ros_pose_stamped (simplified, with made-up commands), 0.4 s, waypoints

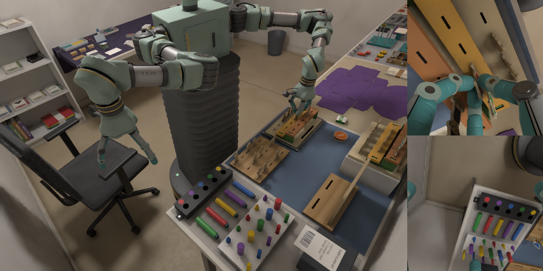R 429 -455 308, 0 0 -100, 0 100 0, 142, tips 0 -82 147, 71 41 147, -71 41 147. L 416 289 85, -5 -3 -100, -97 -24 6, 5, tips 0 12 147, 8 -5 145, -8 -5 145. Base. Camera 947 -486 781, -65 34 -68, 53 84 -9
right_pose: {position: {x: 0.4288, y: -0.4547, z: 0.3077}, orientation: {x: 0.000, y: -1.000, z: 0.000, w: 0.001}}
right_gripper: {position: 0.1421}
right_thumb: {thumb_x: 0.0000, thumb_y: -0.0818, thumb_z: 0.1467}
right_index: {index_x: 0.0707, index_y: 0.0408, index_z: 0.1467}
right_middle: {middle_x: -0.0707, middle_y: 0.0408, middle_z: 0.1467}
left_pose: {position: {x: 0.4159, y: 0.2885, z: 0.0851}, orientation: {x: 0.786, y: -0.617, z: -0.013, w: 0.027}}
left_gripper: {position: 0.0049}
left_thumb: {thumb_x: 0.0000, thumb_y: 0.0125, thumb_z: 0.1467}
left_index: {index_x: 0.0081, index_y: -0.0050, index_z: 0.1453}
left_middle: {middle_x: -0.0078, middle_y: -0.0051, middle_z: 0.1451}
base: {forward: 0.0000, left: 0.0000, turn_left: 0.000}

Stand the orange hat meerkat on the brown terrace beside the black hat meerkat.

right_pose: {position: {x: 0.4289, y: -0.4548, z: 0.3077}, orientation: {x: 0.000, y: -1.000, z: 0.000, w: 0.001}}
right_index: {index_x: 0.0707, index_y: 0.0408, index_z: 0.1468}
left_pose: {position: {x: 0.4160, y: 0.2884, z: 0.0847}, orientation: {x: 0.786, y: -0.617, z: -0.013, w: 0.027}}
left_gripper: {position: 0.0178}
left_thumb: {thumb_x: 0.0000, thumb_y: 0.0175, thumb_z: 0.1461}
left_index: {index_x: 0.0146, index_y: -0.0082, index_z: 0.1463}
left_middle: {middle_x: -0.0143, middle_y: -0.0083, middle_z: 0.1461}
base: {forward: 0.0001, left: -0.0001, turn_left: 0.000}
